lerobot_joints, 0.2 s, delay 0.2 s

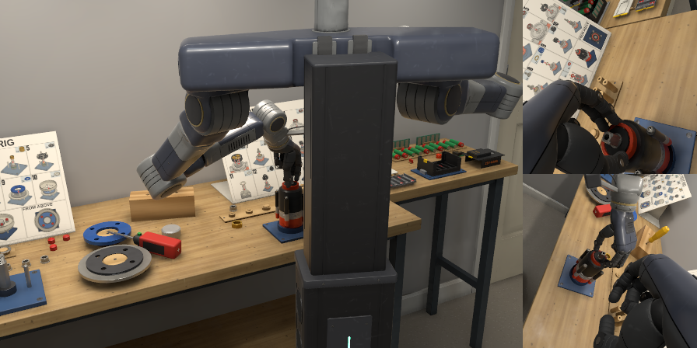R joints 49 82 -70 80 112 -92 -62, 476 -191 305, -1 -1 -100, -9 100 0, 7, tips 18 31 106, 18 63 108, 6 44 74, -10 40 66, -21 39 59. L joints 32 48 -82 106 27 -77 39, 458 14 156, 0 -2 -100, -90 44 0, 31, tips 15 -23 124, 23 -70 125, 6 -69 123, -10 -40 66, -21 -39 60. Torso joints 668. Base. Camera -1024 219 743, 93 -8 -36, -9 -100 -2
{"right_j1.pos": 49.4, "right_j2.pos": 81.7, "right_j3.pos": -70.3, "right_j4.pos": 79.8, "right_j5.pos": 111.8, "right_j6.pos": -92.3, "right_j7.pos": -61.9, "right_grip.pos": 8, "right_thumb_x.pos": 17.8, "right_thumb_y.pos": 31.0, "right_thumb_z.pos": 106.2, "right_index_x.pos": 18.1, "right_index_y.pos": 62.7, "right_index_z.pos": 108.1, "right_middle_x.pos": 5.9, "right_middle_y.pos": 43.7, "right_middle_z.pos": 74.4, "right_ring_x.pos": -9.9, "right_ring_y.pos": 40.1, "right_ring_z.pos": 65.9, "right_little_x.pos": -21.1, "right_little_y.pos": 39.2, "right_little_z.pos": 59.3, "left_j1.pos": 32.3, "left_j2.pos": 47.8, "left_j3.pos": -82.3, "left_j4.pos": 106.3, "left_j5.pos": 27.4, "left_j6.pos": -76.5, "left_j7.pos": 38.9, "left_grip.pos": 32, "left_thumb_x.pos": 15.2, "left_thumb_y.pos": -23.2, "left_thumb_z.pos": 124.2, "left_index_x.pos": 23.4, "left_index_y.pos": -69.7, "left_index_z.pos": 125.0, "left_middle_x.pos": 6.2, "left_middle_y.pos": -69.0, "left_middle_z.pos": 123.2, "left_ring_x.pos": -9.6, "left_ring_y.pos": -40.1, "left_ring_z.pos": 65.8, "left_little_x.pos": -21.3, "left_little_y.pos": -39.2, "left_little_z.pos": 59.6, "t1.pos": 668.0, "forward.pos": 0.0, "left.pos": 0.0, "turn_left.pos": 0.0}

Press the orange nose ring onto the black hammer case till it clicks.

{"right_j1.pos": 49.6, "right_j2.pos": 81.8, "right_j3.pos": -70.2, "right_j4.pos": 80.1, "right_j5.pos": 111.9, "right_j6.pos": -92.3, "right_j7.pos": -61.7, "right_grip.pos": 7, "right_thumb_x.pos": 17.6, "right_thumb_y.pos": 30.4, "right_thumb_z.pos": 106.7, "right_index_x.pos": 18.1, "right_index_y.pos": 62.4, "right_index_z.pos": 108.0, "right_middle_x.pos": 5.8, "right_middle_y.pos": 43.1, "right_middle_z.pos": 73.7, "right_ring_x.pos": -9.9, "right_ring_y.pos": 40.0, "right_ring_z.pos": 65.9, "right_little_x.pos": -20.9, "right_little_y.pos": 39.1, "right_little_z.pos": 59.3, "left_j1.pos": 31.9, "left_j2.pos": 48.3, "left_j3.pos": -81.5, "left_j4.pos": 106.8, "left_j5.pos": 28.7, "left_j6.pos": -78.1, "left_j7.pos": 38.9, "left_grip.pos": 11, "left_thumb_x.pos": 15.7, "left_thumb_y.pos": -36.3, "left_thumb_z.pos": 121.7, "left_index_x.pos": 23.0, "left_index_y.pos": -64.7, "left_index_z.pos": 124.0, "left_middle_x.pos": 6.3, "left_middle_y.pos": -66.1, "left_middle_z.pos": 123.7, "left_ring_x.pos": -9.6, "left_ring_y.pos": -40.1, "left_ring_z.pos": 61.5, "left_little_x.pos": -20.2, "left_little_y.pos": -40.2, "left_little_z.pos": 54.5, "t1.pos": 667.6, "forward.pos": -0.1, "left.pos": 0.2, "turn_left.pos": 0.0}
